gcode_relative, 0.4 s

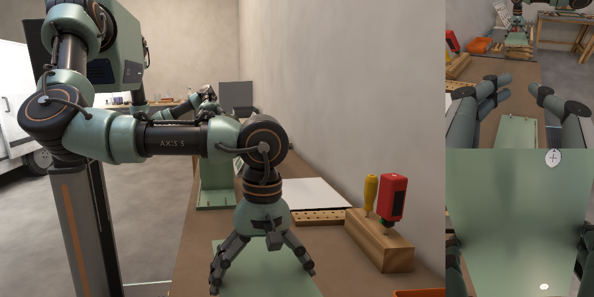R 431 -556 139, -1 0 -100, -100 -6 1, 126, tips 0 -83 141, 12 80 142, -12 80 142. L 378 34 311, 5 -93 -38, -100 -5 -1, 22, tips 0 20 145, 12 -18 147, -12 -19 147. Base. Camera 354 -916 458, 6 97 -25, 100 -7 -4

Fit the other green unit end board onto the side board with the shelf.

T1 G91 G1 X-0.3 Y-0.4 Z-0.1
T2 G91 G1 X-0.3 Y-0.5 Z0.1 A0.0 B0.0 C0.0 S22.3
M100 (base) -50.5 -61.4 0.0
